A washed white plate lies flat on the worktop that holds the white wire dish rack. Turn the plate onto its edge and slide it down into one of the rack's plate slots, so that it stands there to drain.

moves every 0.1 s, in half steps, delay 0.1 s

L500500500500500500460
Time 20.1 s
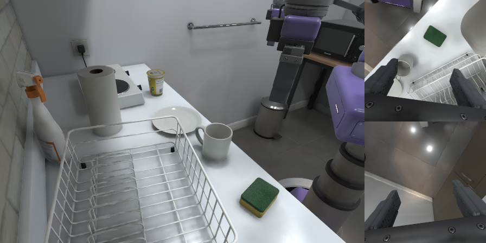C534 R595556491500600500458500409094e652453470 L547544346500600500458500409094e610448329

L498504506499502502460
L495512516497504505460
L490524530492510509500
L485536545489514514500
L479546558486516517460
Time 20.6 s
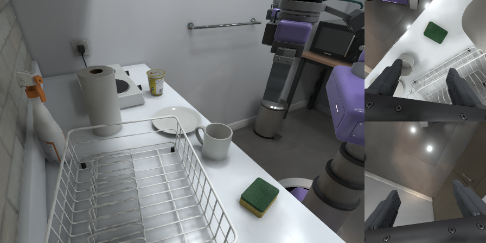C534 R595556491500600500458500409094e652453470 L545548351495600496453494412072e608449330

L477552569482520520460
L476556573481522521468
L475556575482522524500
L476556573482520524500
L476556573482520524500
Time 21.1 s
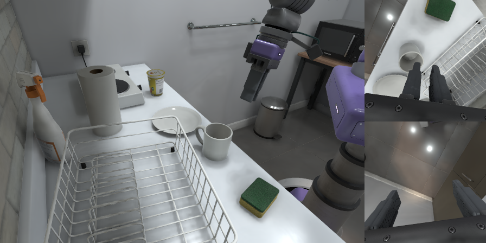C534 R595556491500600500458500409094e652453470 L539562369474595483441470425019e593452340

L474554574482522524500
L474554574481522521500
L475554575481522521500
L475554575482522524500
L474552576482522524500
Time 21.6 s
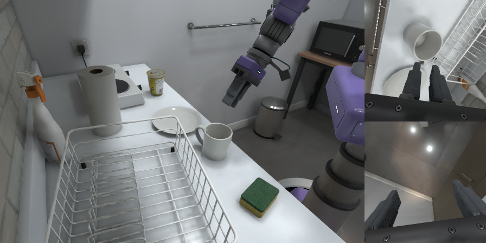C534 R595556491500600500458500409094e652453470 L533577390451583475436446445019e577464364

L474552576482520524500
L474552576482522524500
L477552576480522523500
L477552576481522521500
L476552577483522522500
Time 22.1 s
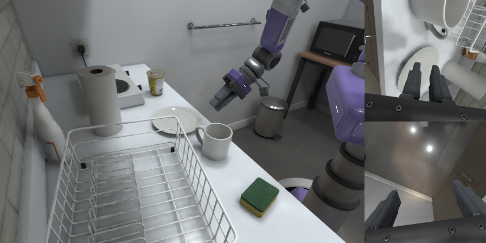C534 R595556491500600500458500409094e652453470 L526592411429566473442425469019e571483392

L475554567484520521500
L475558550487514516500
L476552530491510511500
L482536510
L488520500
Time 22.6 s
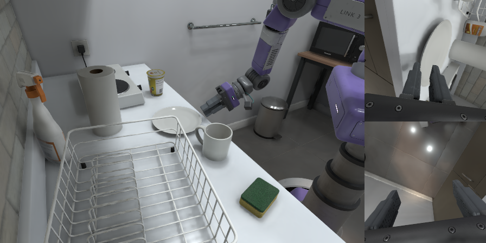C534 R595556491500600500458500409094e652453470 L520606424417551477450414487019e574506409

hold
hold
L498500499
L492506497
L485512493
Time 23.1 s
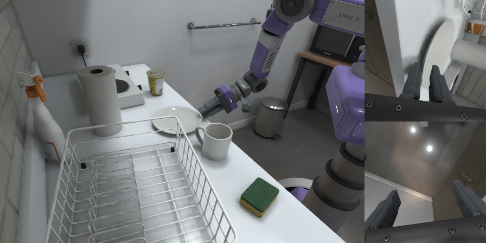C534 R595556491500600500458500409094e652453470 L519608424417552478450414486019e573509409

L479510491
L476506494
L477504495
L482504495
L487504494
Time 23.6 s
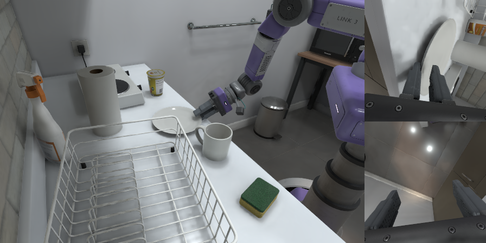C534 R595556491500600500458500409094e652453470 L513610423417552477450414486019e572511408

L492504497500500500481
hold
hold
hold
hold
L498500499
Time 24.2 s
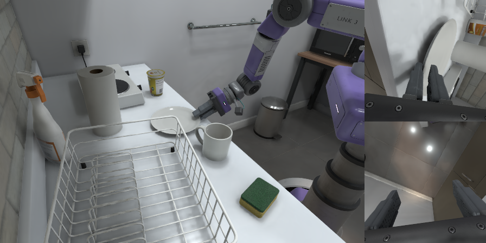C534 R595556491500600500458500409094e652453470 L512611422418552477450414486006e571512407

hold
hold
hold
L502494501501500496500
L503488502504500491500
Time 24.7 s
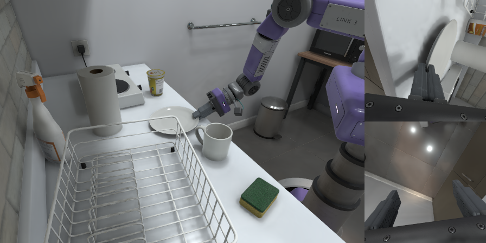C534 R595556491500600500458500409094e652453470 L512611422417552477450414486004e571512407

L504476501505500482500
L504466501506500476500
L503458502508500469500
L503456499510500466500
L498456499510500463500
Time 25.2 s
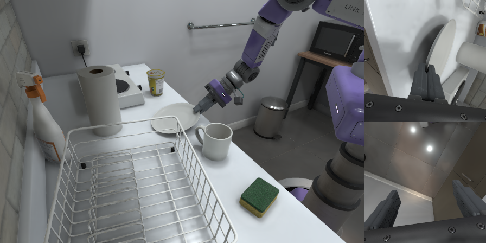C534 R595556491500600500458500409094e652453470 L513604422429567480435426482004e568499399

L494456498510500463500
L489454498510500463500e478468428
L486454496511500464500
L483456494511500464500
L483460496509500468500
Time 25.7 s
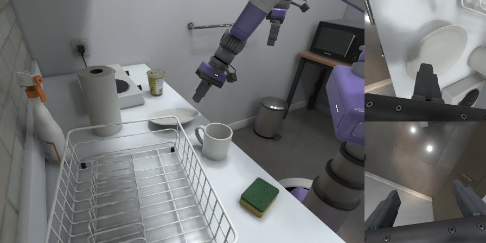C534 R595556491500600500458500409094e652453470 L512591422456589488414454476000e563488381

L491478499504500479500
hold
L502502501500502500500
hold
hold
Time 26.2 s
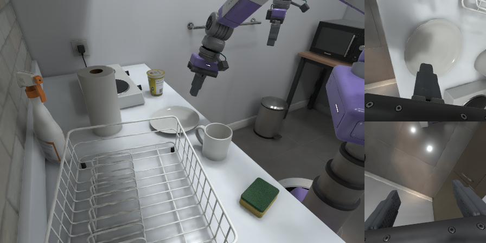C534 R595556491500600500458500409094e652453470 L509586422470595492408469475000e560488374

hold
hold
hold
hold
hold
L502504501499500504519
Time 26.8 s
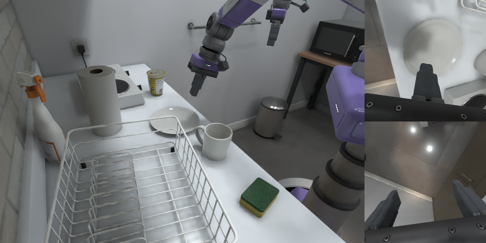C534 R595556491500600500458500409094e652453470 L509586421470595492408469475000e560488374

L506510502496500509500
L509516504494500517500
L512524503493500526500
L516528505491500532500
L517530506490500537500
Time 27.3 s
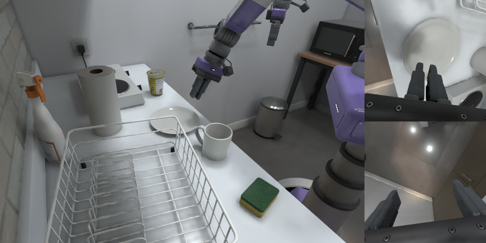C534 R595556491500600500458500409094e652453470 L512590422455589488414454477019e565487384

L518530505490500537500
L518530505490500537500
L517530506490498537500
L517530506490498537500
L513538506492500535500
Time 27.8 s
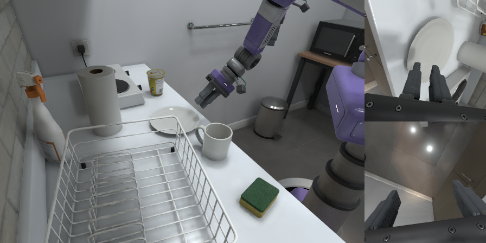C534 R595556491500600500458500409094e652453470 L516599424428567480435426483019e572495403

L505544503492500531500
L496542499495500518500
L492532497
L493516496499500502500
hold
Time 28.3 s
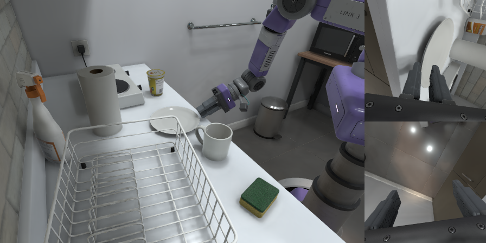C534 R595556491500600500458500409094e652453470 L517608424417552478450414486019e575508410

hold
L494506498
L487510494
L481510492
L480504494
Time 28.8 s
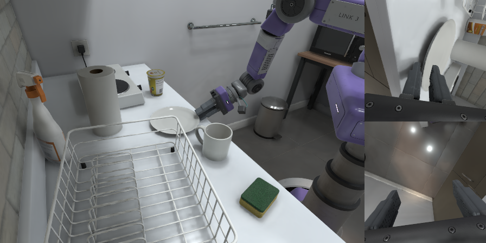C534 R595556491500600500458500409094e652453470 L515610423417551477450414487019e574510410

L480502494
L482504495
hold
L492502497500500500481
hold
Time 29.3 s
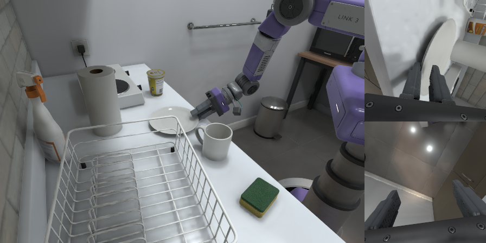C534 R595556491500600500458500409094e652453470 L511610422417552478450414487019e573511409

hold
hold
hold
L502500501
hold
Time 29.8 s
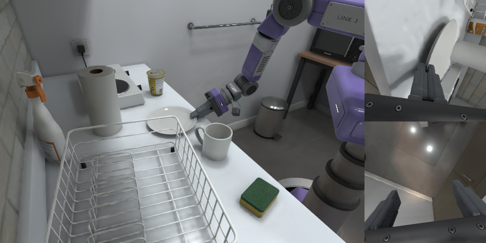C534 R595556491500600500458500409094e652453470 L510611422417552478450414487004e572511408

hold
L503494502502500497500
L506488502504500491500e491476485
L509478501504500483500e487456472
L513470502505500477500
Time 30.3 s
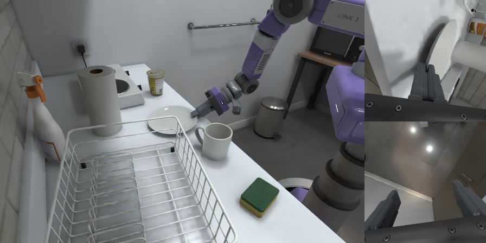C534 R595556491500600500458500409094e652453470 L511609422419554478448416486004e572509407

L514462504507500471500
L516458505509500468500
L512456503510500466500
L509456501509500468500
L504458501509500468500
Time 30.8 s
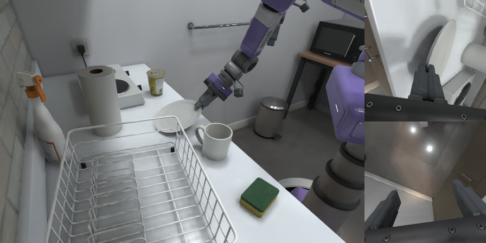C534 R595556491500600500458500409094e652453470 L515600423437576483427435480004e568492395

L502456501510500466500
L499456502510500466500
L496458499509500468500
L492460497507500467500
L489460498507500467500
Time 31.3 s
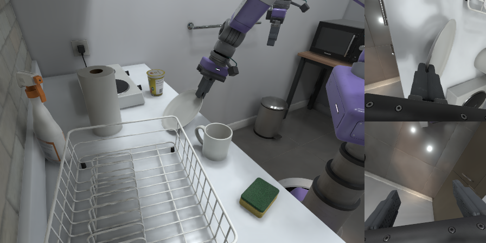C534 R595556491500600500458500409094e652453470 L515587423468594491409467475004e562485376

L489466498508502469500
L489472498509502475500
L494480498506500483500
L497486498502500489500
L498494499501500496500
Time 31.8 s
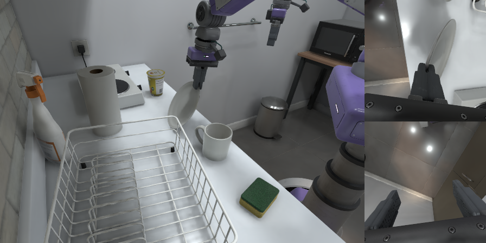C534 R595556491500600500458500409094e652453470 L513580423491600498404490474004e559489370

hold
hold
hold
L500486500497504501500
L500470500494508498500
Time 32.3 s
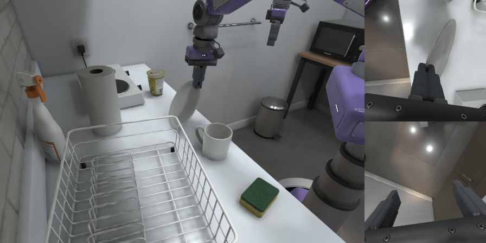C534 R595556491500600500458500409094e652453470 L512579422493600498404493474004e558490369

L499444502491514496500
L500424500488522497500
L498408499484528495500
L499400494483528494500
L496404488481530492500
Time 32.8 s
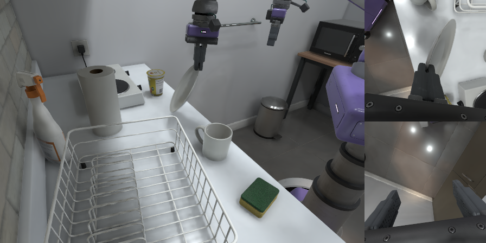C534 R595556491500600500458500409094e652453470 L512560422496599488400495493004e561486372

L493414478481530492500
L489430466481530492500
L484442451483530494500
L478458435481530492500
L476470423481530492500
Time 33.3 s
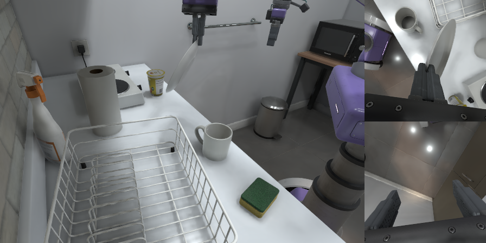C534 R595556491500600500458500409094e652453470 L509540413498596472402504522004e564484377

L473484413481530492500e492494461
L469492404481530492500e492492454
L468498398481530492500
L468498398481530492500
L469496401481530492500
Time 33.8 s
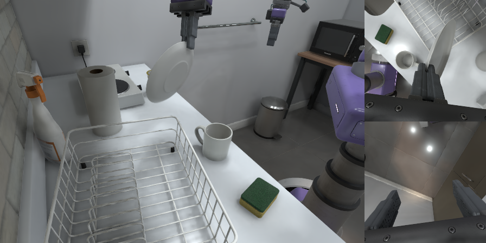C534 R595556491500600500458500409094e652453470 L501538388495590456413518546004e562481367

L469496401481530492500
L469496401481530492500
L469496401481530492500
L469496401481530492500
L471498402481530492500
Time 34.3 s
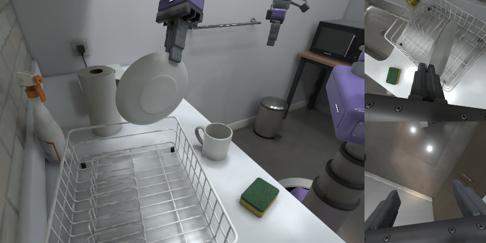C534 R595556491500600500458500409094e652453470 L493537361487582444431533564004e563478356

L468498403481530492500e505496456
L466500406484528492500e502502456
L459512421487522494500
L454522439489516498500
L452532460494508498500
